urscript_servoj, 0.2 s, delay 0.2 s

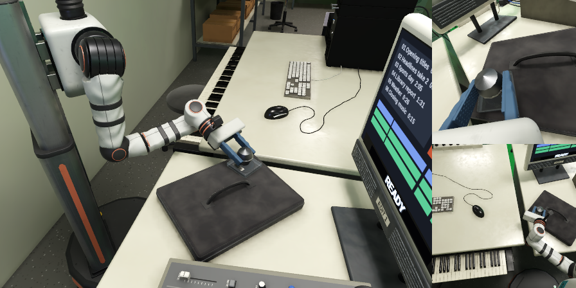R joints -12 2 108 -62 -80 -102, 351 -384 78, 24 -88 -41, -97 -26 0, 49. Torso joints 705. Camera -50 -908 641, 41 68 -61, 86 -52 0
servoj([-0.2024, 0.0323, 1.8873, -1.0887, -1.3908, -1.7832])
rq_move(124)
set_torso([0.705])

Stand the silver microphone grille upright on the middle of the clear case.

servoj([-0.2059, 0.0351, 1.8706, -1.0871, -1.3802, -1.7645])
rq_move(137)
